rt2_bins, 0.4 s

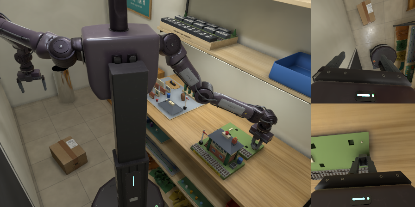R -195 -707 50, 0 0 -100, -95 -31 0, 23. L 436 461 208, 0 0 -100, 0 -100 0, 110. Base. Camera -814 142 941, 76 -28 -59, -31 -95 5

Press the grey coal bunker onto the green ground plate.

0 128 128 126 128 128 128 255 128 128 128 128 128 128 0 128 128 128
